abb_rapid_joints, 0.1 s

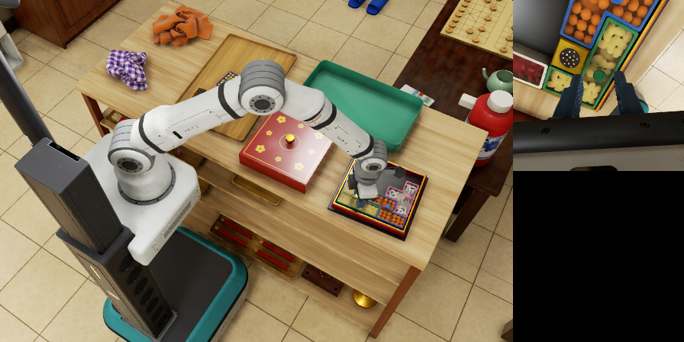R joints 60 51 86 2 43 -7, 371 -532 70, 3 1 -100, -82 -57 -3, 36. Torso joints 546. Base. Camera -400 -681 1314, 46 31 -83, 52 -85 -2
MoveAbsJ [60.3,51.0,86.0,2.3,42.7,-6.9], vmax, fine, tool0;
g_MoveTo 35.8;
Set_torso [546.2];
Set_base [0.0,0.0,0.0];

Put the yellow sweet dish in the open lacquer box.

MoveAbsJ [58.2,45.1,92.6,2.2,42.0,-3.2], vmax, fine, tool0;
Set_base [0.1,0.0,0.0];
